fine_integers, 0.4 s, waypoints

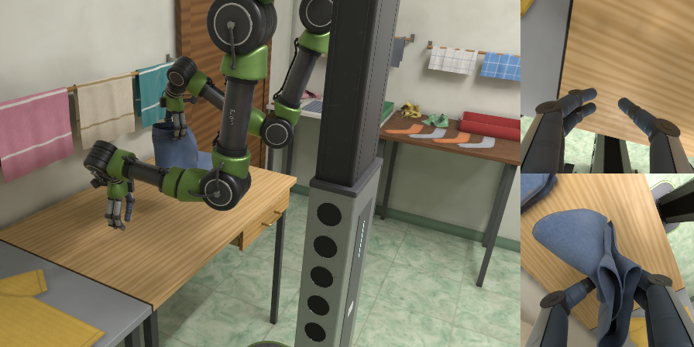R 516 -101 1095, -2 1 -100, -90 44 2, 10, tips 0 -13 143, 12 15 145, -12 14 145. L 468 216 932, 0 0 -100, 23 -97 0, 30, tips 0 24 146, 12 -23 147, -12 -23 146. Base. Camera -406 1088 1631, 41 -82 -41, -88 -46 5
51644,-10103,109531,16546,-26546,-237,1049,0,-1341,14270,1151,1452,14512,-1152,1384,14465,46842,21599,93221,-31185,-3584,34,3001,0,2421,14579,1152,-2292,14663,-1151,-2288,14640,0,0,0

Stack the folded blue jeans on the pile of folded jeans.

52150,-10270,110314,19133,-24880,-87,0,0,842,13169,1152,-400,13711,-1151,-336,13768,46843,21593,93222,-31182,-3583,33,3056,0,2447,14585,1152,-2326,14672,-1152,-2263,14708,3,1,0
